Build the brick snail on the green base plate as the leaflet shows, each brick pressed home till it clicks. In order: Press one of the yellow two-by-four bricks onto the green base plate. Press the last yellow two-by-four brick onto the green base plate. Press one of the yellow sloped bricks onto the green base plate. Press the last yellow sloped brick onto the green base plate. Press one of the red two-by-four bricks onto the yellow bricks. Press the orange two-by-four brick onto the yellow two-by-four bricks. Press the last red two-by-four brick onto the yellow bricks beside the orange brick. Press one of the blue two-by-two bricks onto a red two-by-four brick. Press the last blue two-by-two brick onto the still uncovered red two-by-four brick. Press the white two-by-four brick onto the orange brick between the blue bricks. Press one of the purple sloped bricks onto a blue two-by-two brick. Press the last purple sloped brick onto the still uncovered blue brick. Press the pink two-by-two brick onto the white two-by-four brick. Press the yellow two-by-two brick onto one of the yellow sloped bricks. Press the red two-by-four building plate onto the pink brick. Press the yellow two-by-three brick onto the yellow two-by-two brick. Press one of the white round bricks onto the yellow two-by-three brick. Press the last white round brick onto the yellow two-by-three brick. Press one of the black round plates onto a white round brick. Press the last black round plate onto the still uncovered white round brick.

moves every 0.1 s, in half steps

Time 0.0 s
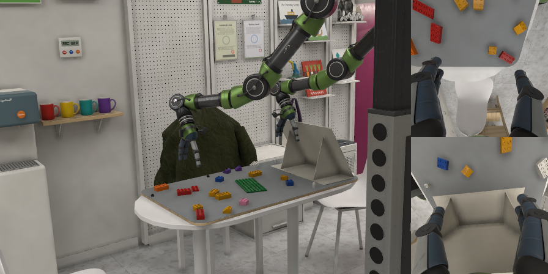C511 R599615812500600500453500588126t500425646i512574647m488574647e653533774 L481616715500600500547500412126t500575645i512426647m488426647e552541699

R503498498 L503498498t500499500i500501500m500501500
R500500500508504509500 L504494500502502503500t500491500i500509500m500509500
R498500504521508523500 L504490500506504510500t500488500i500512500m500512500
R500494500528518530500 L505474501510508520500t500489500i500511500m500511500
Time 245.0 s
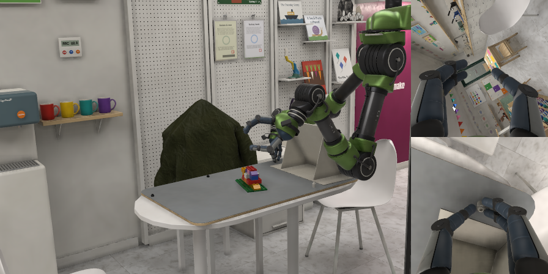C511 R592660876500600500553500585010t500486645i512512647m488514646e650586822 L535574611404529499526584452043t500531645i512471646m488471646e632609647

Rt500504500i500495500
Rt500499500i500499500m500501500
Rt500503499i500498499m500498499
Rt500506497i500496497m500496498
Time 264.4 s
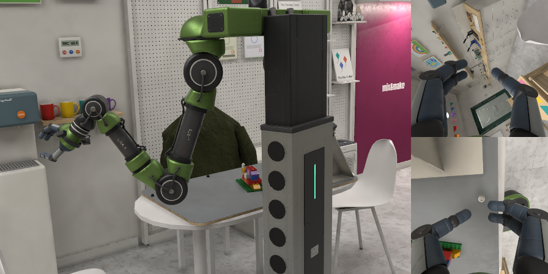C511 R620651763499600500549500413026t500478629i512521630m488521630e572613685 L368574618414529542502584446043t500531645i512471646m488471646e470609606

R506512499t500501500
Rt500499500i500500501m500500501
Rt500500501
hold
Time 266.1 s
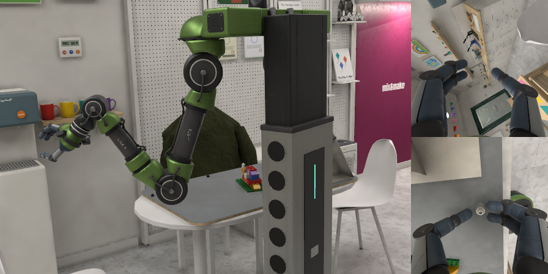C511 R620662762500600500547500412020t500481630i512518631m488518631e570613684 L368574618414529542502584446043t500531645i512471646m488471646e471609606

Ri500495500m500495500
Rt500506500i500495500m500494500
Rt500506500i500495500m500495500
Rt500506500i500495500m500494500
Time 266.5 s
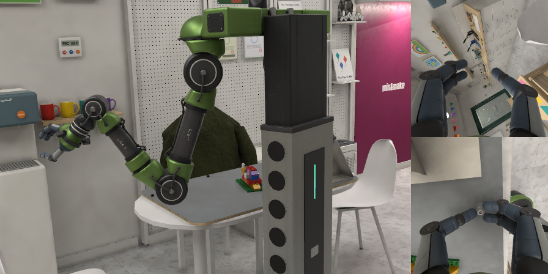C511 R620662762500600500547500412007t500488630i512512631m488512631e570613684 L368574618414529542502584446043t500531645i512471646m488471646e471609606

Rt500506500i500495500m500494500
Rt500501499i500499499m500499499
Rt500502498i500498498m500498498
Rt500503497i500497497m500497497
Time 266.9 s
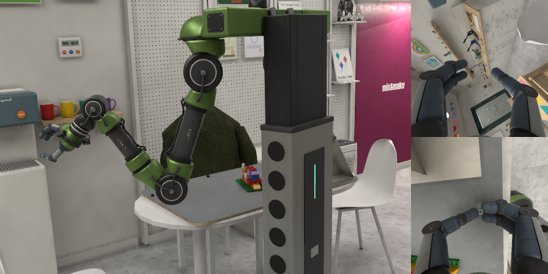C511 R620662762500600500547500412003t500490629i512511631m488510631e570613684 L368574618414529542502584446043t500531645i512471646m488471646e471609606

Rt500504497
hold
Ri500497499
R502494499
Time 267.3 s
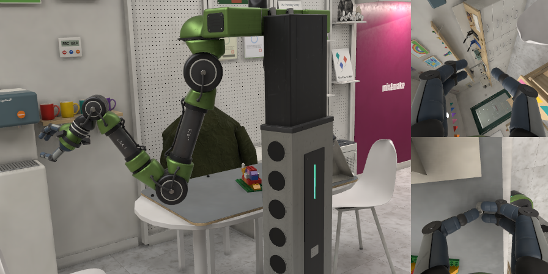C511 R620662762500600500547500412002t500491629i512511630m488510631e570613684 L368574618414529542502584446043t500531645i512471646m488471646e471609606

R498484501
R487466506
R470452516
R442444528500496500500
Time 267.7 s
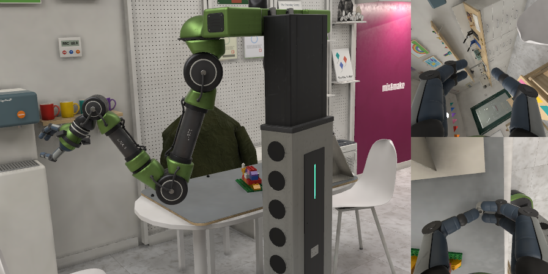C511 R617657764500600500547500412002t500491628i512511631m488510631e570613683 L368574618414529542502584446043t500531645i512471646m488471646e471609606

R419444540500494500500
R402450550500492500500
R393456555500492500500
R390462557501490502500
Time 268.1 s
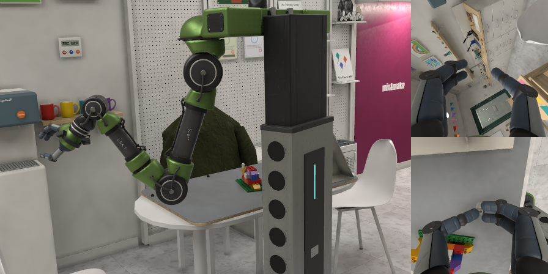C511 R601649772501600499551499414002t500491628i512511631m488510631e571613682 L368574618414529542502584446043t500531645i512471646m488471646e471609606

R389464556501490502500
R387468557501490502500
R387470557501492502500
R388472558501492502500
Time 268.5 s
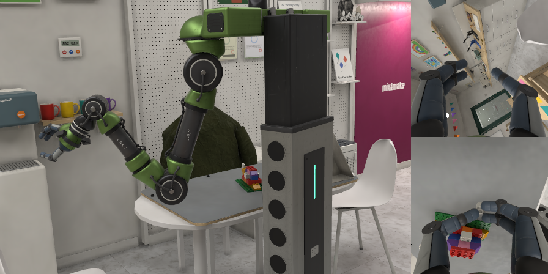C511 R582643782501600499556499417002t500491628i512511631m488510631e574613686 L368574618414529542502584446043t500531645i512471646m488471646e471609606

R387474557501492502500
R385474558501490502500
R385476558501490502500
R385478558501490502500
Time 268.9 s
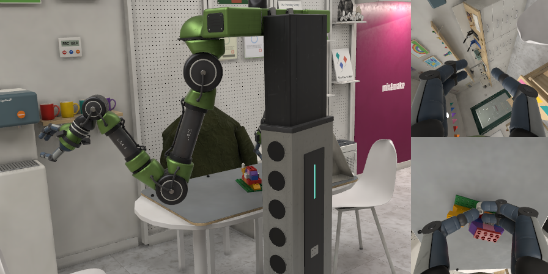C511 R563640791501600499560499420002t500491628i512511631m488510631e575613695 L368574618414529542502584446043t500531645i512471646m488471646e471609606

R387482557501492502500
R399490549501492502500
R417498541501494502500
R447502528
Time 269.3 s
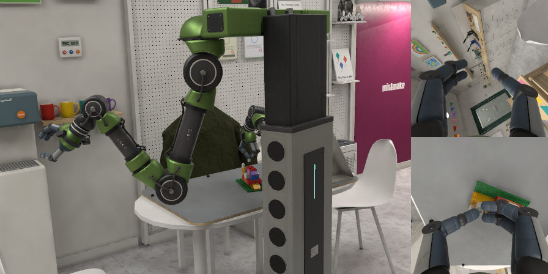C511 R547638799501600499563499423002t500491628i512511631m488510631e572612705 L368574618414529542502584446043t500531645i512471646m488471646e471609606

hold
hold
hold
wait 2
R503504498501498502500
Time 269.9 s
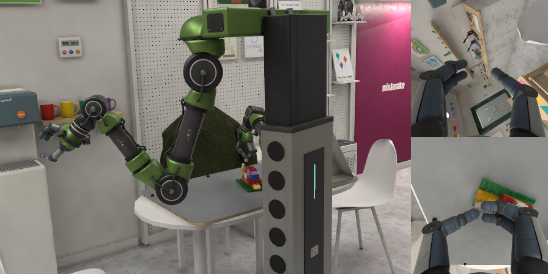C511 R545639801501600500564499423002t500491628i512511631m488510631e571611707 L368574618414529542502584446043t500531645i512471646m488471646e471609606

R506508499t500502499i500496497
R506516499
R504520500503500501500
R502522499
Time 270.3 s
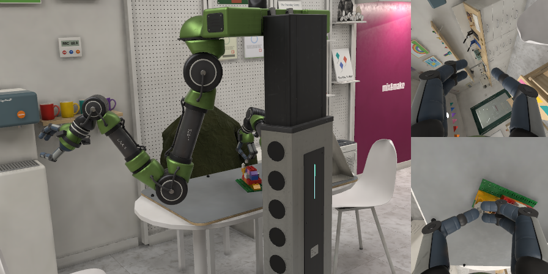C511 R546641801500600500564500423002t500491629i512510630m488510631e571611706 L368574618414529542502584446043t500531645i512471646m488471646e471609606

R502522499
R502516499
R502508499
Rt500501500i500497498
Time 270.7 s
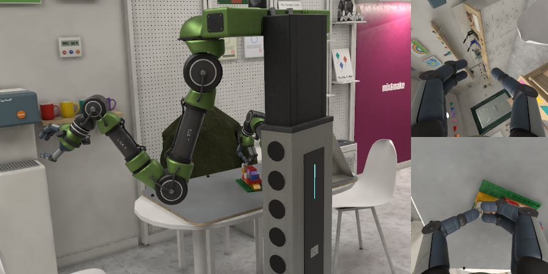C511 R546644801500600501564501423002t500491629i512510630m488510631e572612705 L368574618414529542502584446043t500531645i512471646m488471646e471609606

hold
hold
R499502498t500502500m500498499
R498506497497502499500t500503499i500498499
